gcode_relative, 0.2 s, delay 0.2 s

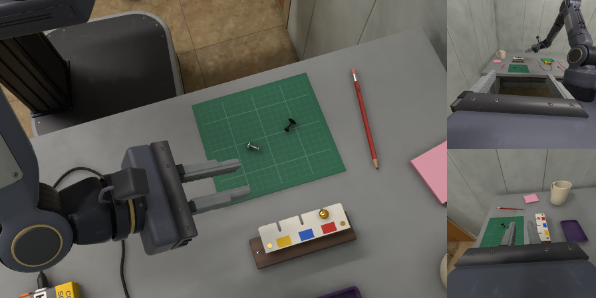R 324 -614 152, 90 14 -42, 14 -99 -2, 24. L 369 48 254, 2 -100 -7, -100 -2 0, 110. Camera 312 -756 652, 1 34 -94, 98 -19 -6

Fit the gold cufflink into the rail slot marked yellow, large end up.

T1 G91 G1 X7.7 Y-13.4 Z-9.5 A-0.7 B1.4 C-1.0 S24.1
T2 G91 G1 X0.3 Y-0.3 Z-0.1
